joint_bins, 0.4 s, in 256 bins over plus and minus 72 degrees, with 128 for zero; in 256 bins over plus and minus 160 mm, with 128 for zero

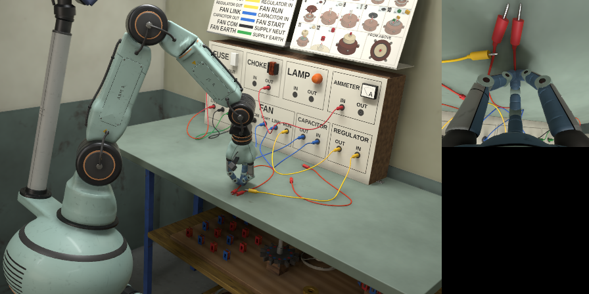R joints 30 3 122 30 40 -139, 375 -153 16, 23 12 -97, 4 99 13, 0, tips 0 -6 146, 5 3 147, -5 3 146. Torso joints 101. Base. Camera -693 -1108 630, 67 66 -34, 72 -69 7

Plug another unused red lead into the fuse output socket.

116 125 131 124 124 142 62 128 128 128 128 128 128 128 128 128 128 128 128 128
